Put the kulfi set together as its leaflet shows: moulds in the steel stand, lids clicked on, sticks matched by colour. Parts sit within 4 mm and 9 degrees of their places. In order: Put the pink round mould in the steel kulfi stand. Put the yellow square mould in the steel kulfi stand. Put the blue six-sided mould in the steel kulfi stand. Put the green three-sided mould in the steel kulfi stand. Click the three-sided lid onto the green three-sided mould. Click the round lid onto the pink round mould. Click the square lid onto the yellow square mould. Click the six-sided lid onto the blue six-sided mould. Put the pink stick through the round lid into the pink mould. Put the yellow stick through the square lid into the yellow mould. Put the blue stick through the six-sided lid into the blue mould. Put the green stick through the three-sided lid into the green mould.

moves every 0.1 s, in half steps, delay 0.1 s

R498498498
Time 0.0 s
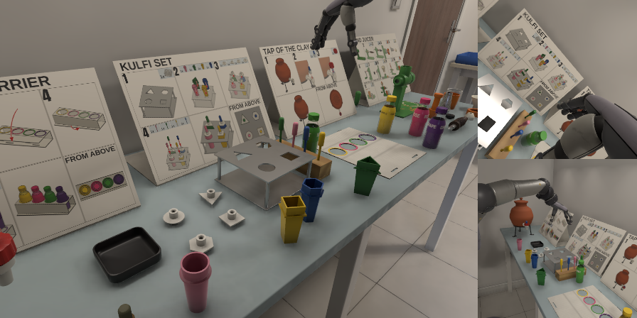C527 R549521416500600500442500581081t513490603i518589604m503590605r489590602e634485372

hold
Ri501500500r500491501
Rm501500500r500464495
Ri502500500m502500500r502447472
Rr502458456
Rr502483465
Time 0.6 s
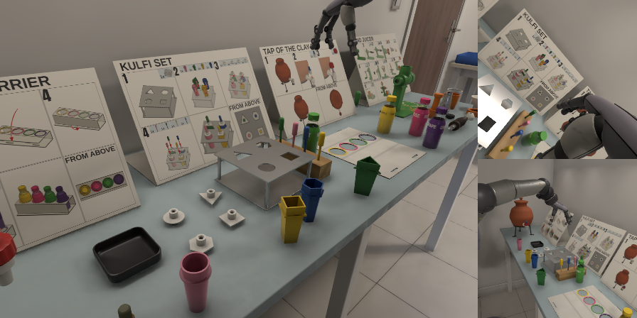C527 R549521416500600500442500581081t513490603i519589604m505590605r490542585e634485372

Rr501497483
Rr500499494
Rt500501500i500499500m500499500r500500495
R496510500t500509501i500488501m500491500
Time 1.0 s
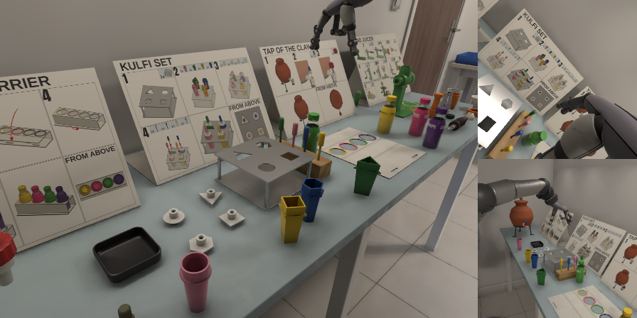C527 R549521416500600500442500581081t513489603i520589604m505590605r492533558e634485372

R491526505t500512501i500485501m500488500
R483554510502502500500t500513501m500488500
R474582518502506502500t500506500m500495500
R466602521504508502500t500504500m500495500
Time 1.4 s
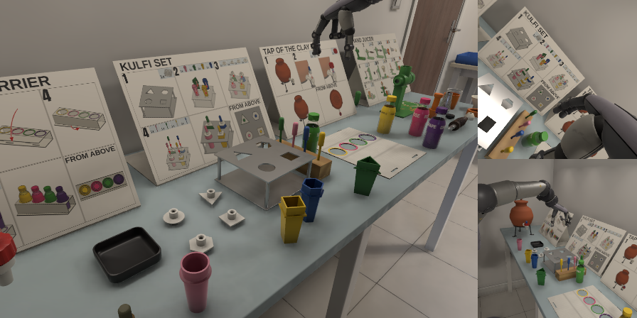C527 R548526417500600500442500582060t513503605i520574605m505577605r492534555e632486374

R458610520504510500500t500504500i500498500m500498500e455514528
R460600518504510500500t500509500i500495500m500496500r500500498
R470582515502510498500t500503500i500499500m500499500r501500500
R481554510502506500500t500498500i500502500r500500501
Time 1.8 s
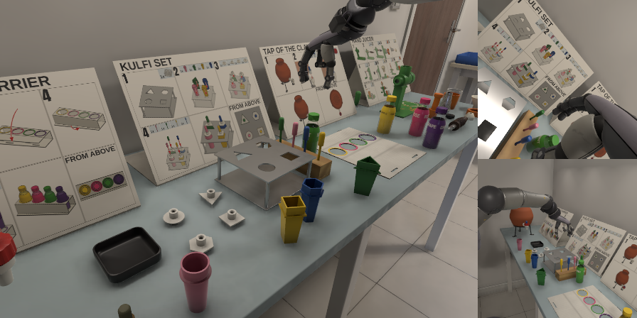C527 R542542420500600502447498585050t513509605i520571605m505573605r492534554e625488378

R491528505
Ri500501500
hold
hold
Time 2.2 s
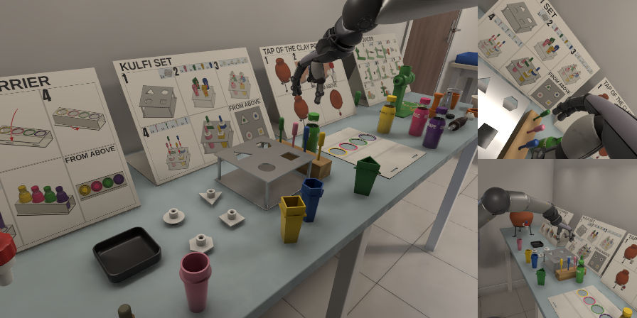C527 R540547422500600503448497586055t513506605i520573605m505573605r492534556e623488378

hold
hold
hold
R498498496
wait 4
Re495488491
Re484470480
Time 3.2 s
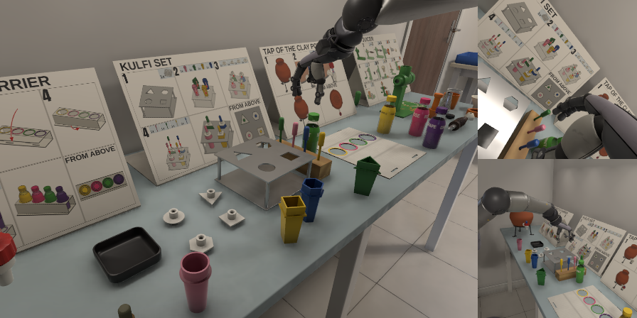C527 R540548421500600503448498586055t513506605i520573605m505573605r492534556e623488378

Re473452467
Re464442458
Re458442454
Re464452460
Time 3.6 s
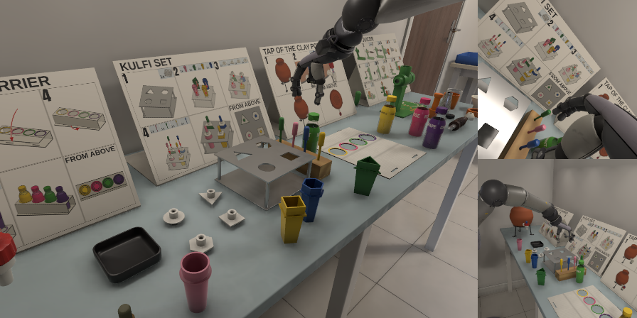C527 R540548421500600503448498585055t513506605i520573605m505573605r492534556e619480373

hold
hold
hold
hold
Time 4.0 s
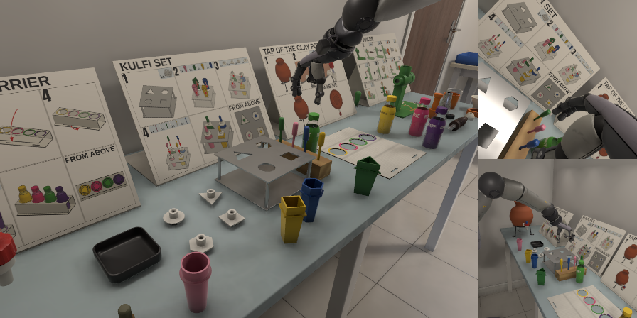C527 R540548421500600503448498586055t513506605i520573605m505573605r492534556e616476369

hold
B499501503
B498502512
B495505523
B493507534
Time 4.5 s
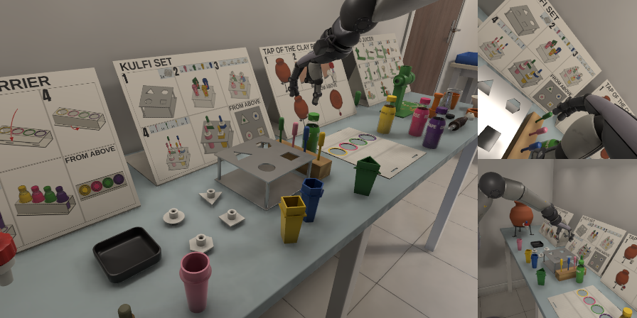C527 R536548419499600503446498584055t513506605i520573605m505573605r492534556e613476369

B490509544
R498496496 B488511554
B486512562
B485513569
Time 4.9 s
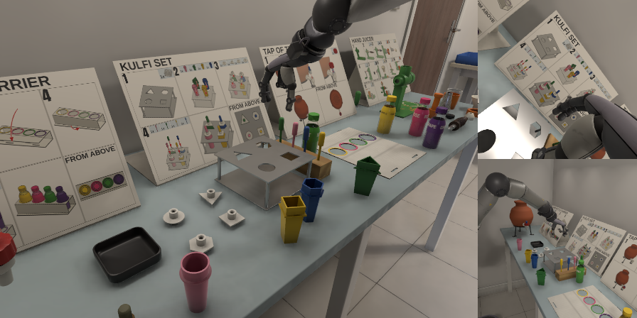C527 R516548403499600503434498575055t513506605i520573605m505573605r492534556e599476365

B484514575
B483516579
B482516582
B481516584
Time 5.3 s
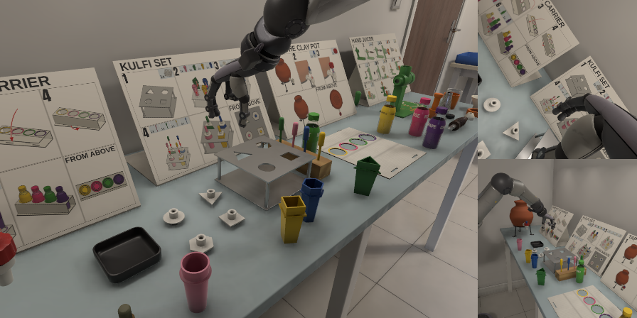C527 R490547375499600502419498558055t513506605i520573605m505573605r492534556e580476356

B481516584
B482516582
B483516579
B484515574
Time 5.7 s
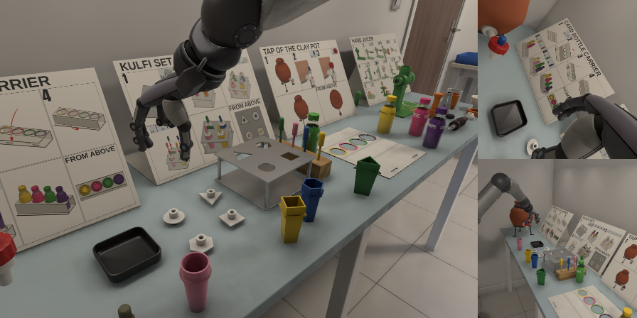C527 R471547339498600502407498538055t513506605i520573605m505573605r492534556e563476342

B485513568
B487511560
B489510552
B491509543
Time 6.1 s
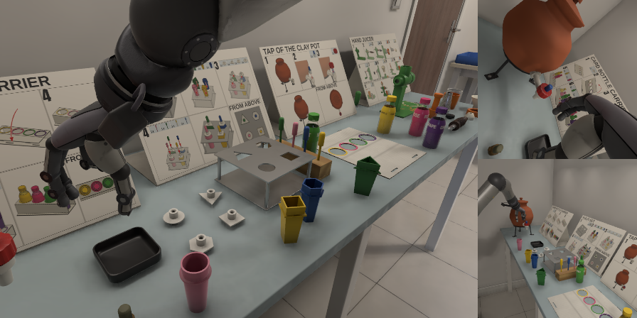C527 R463547310498600502402498521055t513506605i520573605m505573605r492534556e553476330

B493507532
B495504521
B498502510
hold
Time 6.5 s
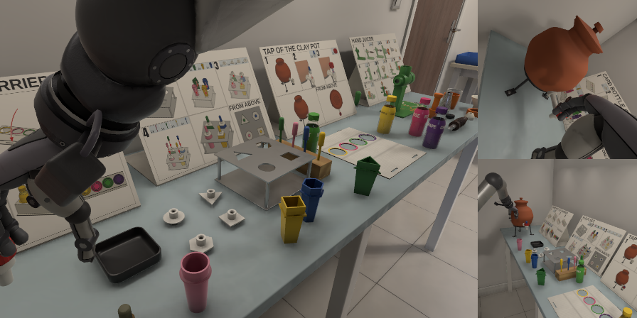C527 R461547298498600502401497514055t513506605i520573605m505573605r492534556e549476324

hold
hold
hold
R505514509504496502500
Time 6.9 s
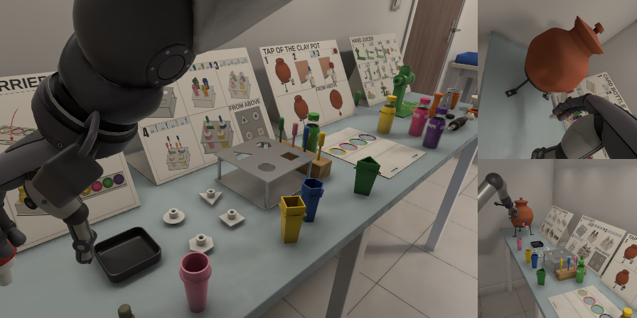C527 R461547298498600501401498514055t513506605i520573605m505573605r492534556e549476324

R510534521507492507500
R518564542511484511500
R524586557513478513500e507516529
R532596565511468511500
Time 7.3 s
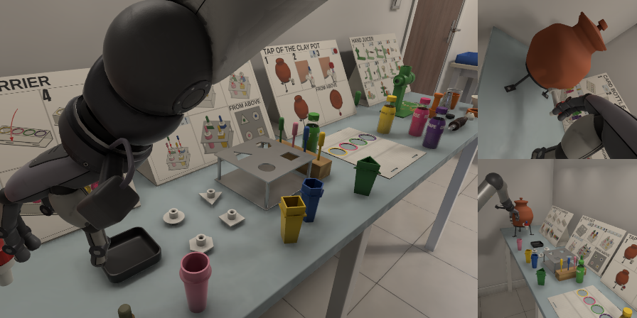C527 R463555304492600506401492507055t513506605i520573605m505573605r492534556e550477326

R536594562507462507500
R533570548500460498500e507518527
R523544530497464494500e481470444
R526516523493468487500e466436378
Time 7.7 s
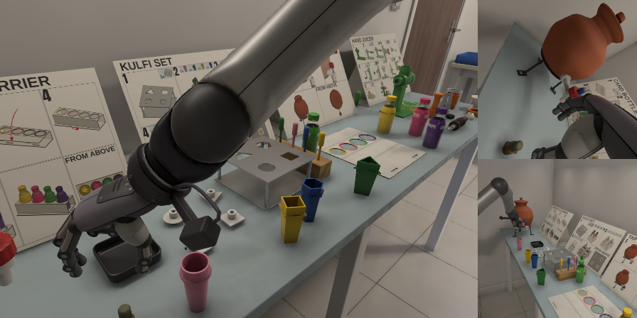C527 R468568313490599506401491487055t513506605i520573605m505573605r492534556e551480331

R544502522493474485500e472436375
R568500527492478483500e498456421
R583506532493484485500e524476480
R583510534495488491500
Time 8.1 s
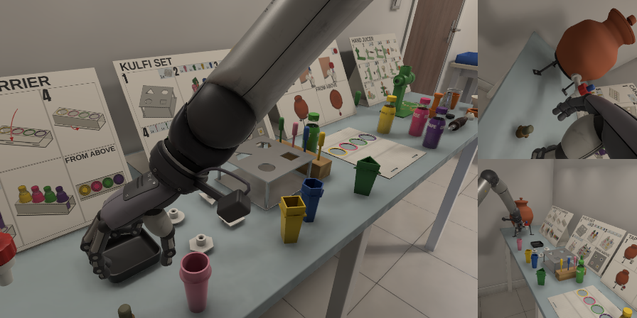C527 R476569317497600501403498474055t513506605i520573605m505573605r492534556e549472316

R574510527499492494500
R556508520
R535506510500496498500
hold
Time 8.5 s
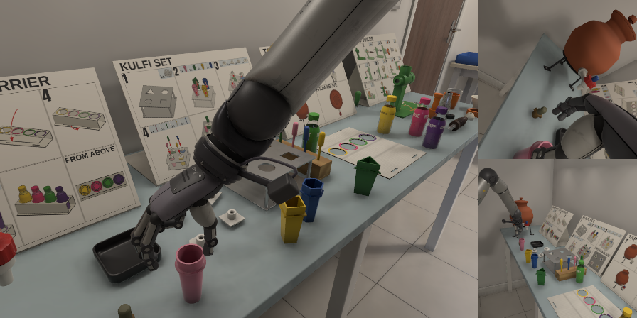C527 R486571321500600500404500471055t513506605i520573605m505573605r492534556e555471320

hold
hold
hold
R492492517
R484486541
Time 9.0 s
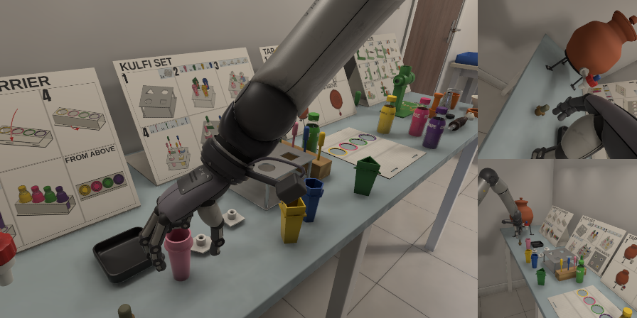C527 R487571321500600500405500470055t513506605i520573605m505573605r492534556e555471321

R471478573
R465476593500502500500e465514490
R470494583e467524509
R478514560e474528523
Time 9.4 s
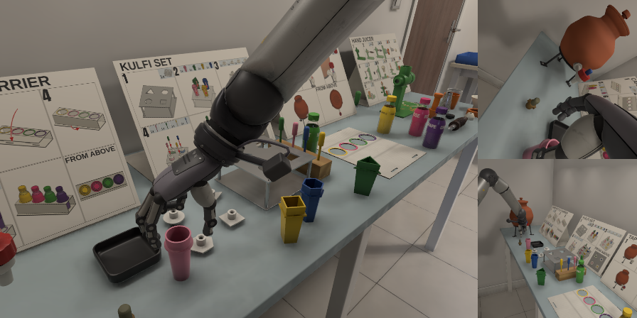C527 R482568332500600500405500470055t513506605i520573605m505573605r492534556e550473319

R489520531e484522522
R495514514
R500504502502500500500
hold
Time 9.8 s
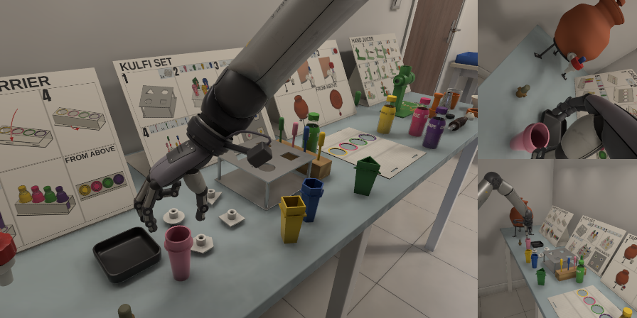C527 R480571338500600500404500471055t513506605i520573605m505573605r492534556e548475321

hold
hold
R500508500t500504500i500496500m500496500
R498518502t500505500m500495500
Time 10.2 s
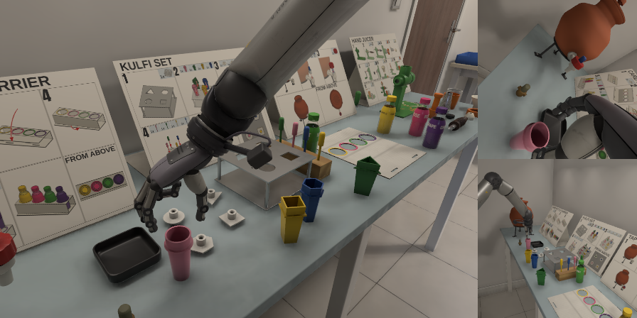C527 R480571338500600500404500470053t513506605i520572605m505572605r492534556e548475321

R498530502i500495500m500495500
R498534502t500504500i500495500m500495500
R498532500t500504500i500495500m500495500
R500526500t500504500i500495500m500495500
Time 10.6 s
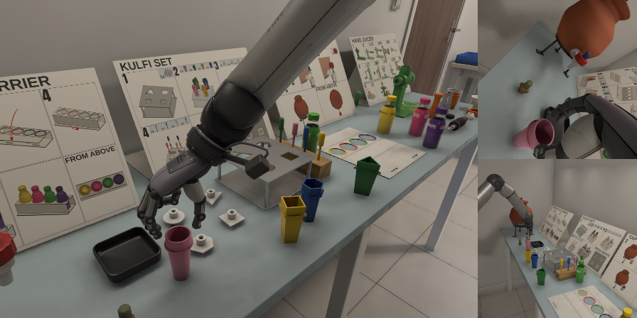C527 R479576339500600500404500471041t513512605i520566605m505566605r492534556e546478324

R500520498t500504500i500495500m500495500
R502514498t500504500i500495500m500495500
Rt500504500i500494500m500495500
Rt500499500i500500499m500495500
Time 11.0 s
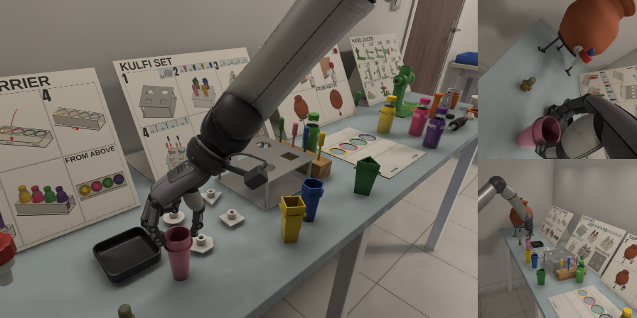C527 R479579339500600500404500471033t513515605i520561606m505560605r492534556e546480326

Rt500503499i500498499m500499499
Rt501509499i499496499m500498499r500500499
Rt501515497i499493499m500496498r500500497
Rt501516497i499492499m500494498
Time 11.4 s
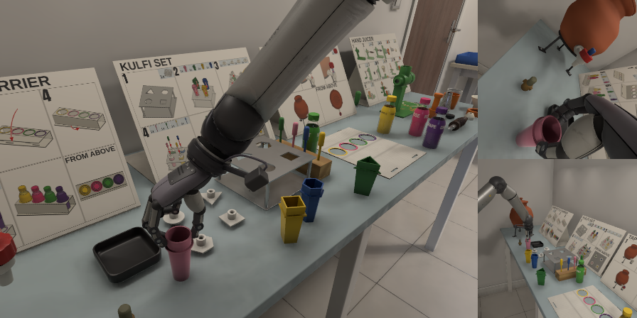C527 R480579339500600500404500470032t513516604i520561605m505559605r492534554e546480326

R500494498m500493498r500500498
R500476498i499491498r500500498
R502452502r500500498e512476477
R516428524r500500498
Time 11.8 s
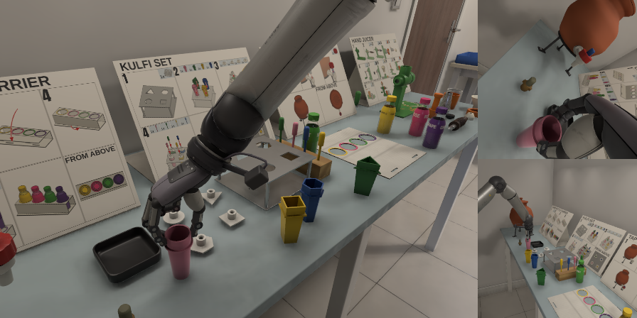C527 R479576339500600500404500470031t513516604i520560605m505559605r492534552e546479325

R533416550
R554422580r500500498
R568436603
R577450616
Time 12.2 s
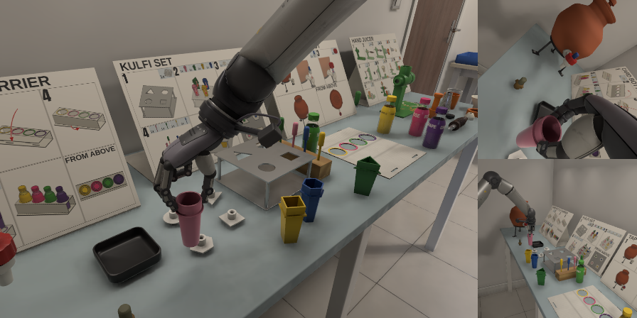C527 R486564349500600500404500471031t513516604i520560605m505558605r492534549e552474322

R580458623m500494498r500501498
R582460623500500500500e513510527
R582460623e505518531
R582458623
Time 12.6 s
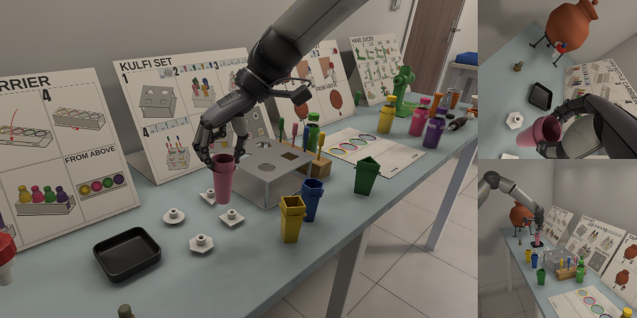C527 R498558369500600500404500471031t513516604i520560605m505558605r492535548e555475327

R580458625r500501499e508532545
R580460623e507540553
R577466616
R561490591
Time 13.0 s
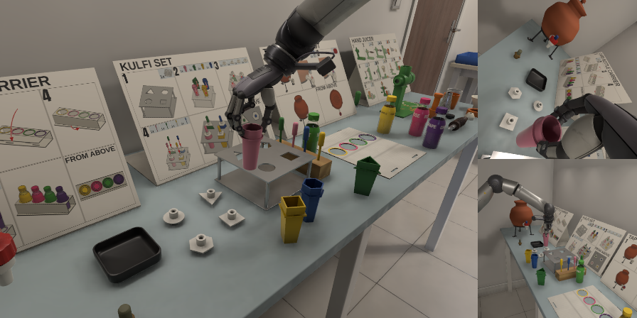C527 R511552389500600500404500471031t513516604i520560605m505558605r492536547e556480334

R542514560
R523522530
hold
hold
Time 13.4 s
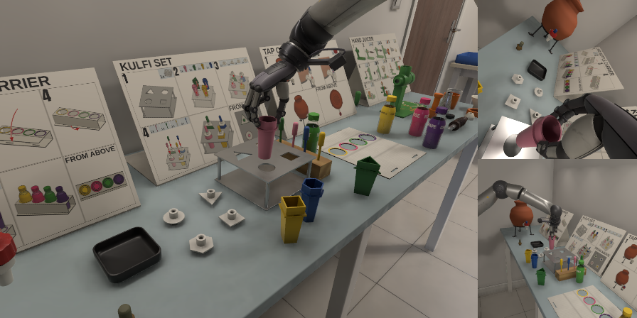C527 R516554397500600500404500471031t513516604i520560605m505558605r492536547e558485340

hold
R500500498
hold
hold
hold
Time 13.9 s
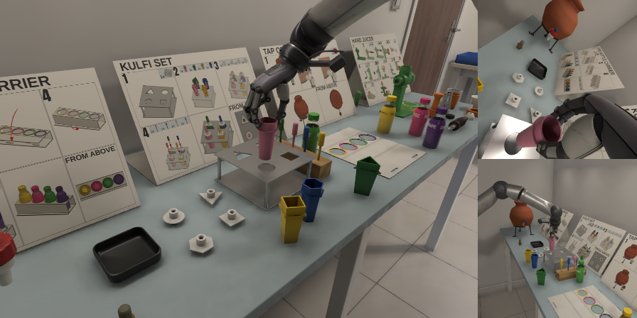C527 R516554397500600500404500471031t513516604i520560605m505558605r492536547e558485340

R504508498
R508520499498500500500
R508540501
R506556501
R504572498
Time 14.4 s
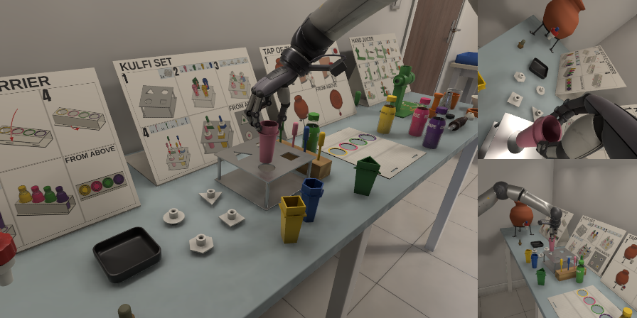C527 R517558397500600499404500471031t513516604i520560605m505558605r492536547e557487342

R502580498e501534526
R502578496e501536526
R502570498e504534524
R500552498
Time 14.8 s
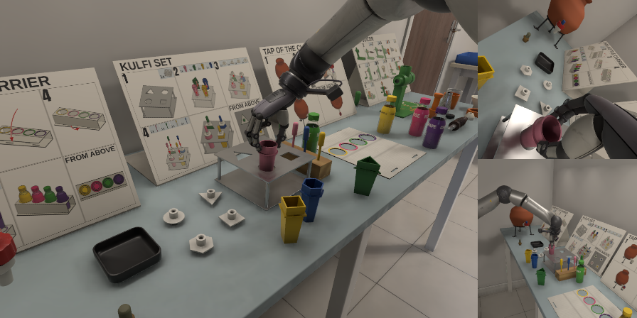C527 R517570397500600499404500470031t513516604i520560605m505558605r492536547e557492345

R500536498
R500520498
hold
hold
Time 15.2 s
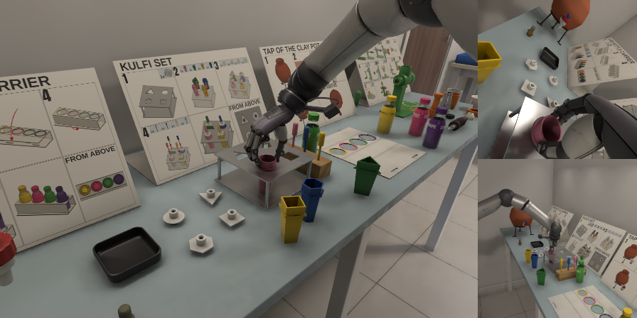C527 R517577397500600499404500471031t513516604i520560605m505558605r492536547e557495347

hold
R500496498t502511498i500494499m500495499
Rt501504500i500498500m500498500
R500494498t500499500i500501500m500501500
R500490498t500498500i499502500m500502500
